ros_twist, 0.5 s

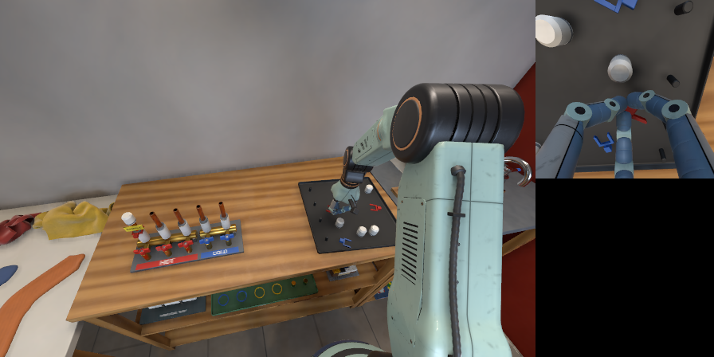R 468 -157 913, 0 0 -100, 62 78 0, 4, tips 0 -5 145, 11 5 146, -12 6 146. Base. Head -11 45. Camera 50 195 1561, 69 -13 -71, -18 -98 0

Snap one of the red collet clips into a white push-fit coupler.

twist: {linear: {x: -0.037, y: 0.217, z: 0.076}, angular: {x: 0.02, y: 0.00, z: -0.30}}
gripper: {position: 0.000}
thumb: {thumb_x: 0.000, thumb_y: 0.000, thumb_z: 0.000}
index: {index_x: 0.000, index_y: 0.000, index_z: 0.000}
middle: {middle_x: 0.000, middle_y: 0.000, middle_z: 0.000}
cmd_vel: {linear: {x: 0.000, y: 0.000}, angular: {z: 0.000}}
head: {pan: 0.00, tilt: 0.00}
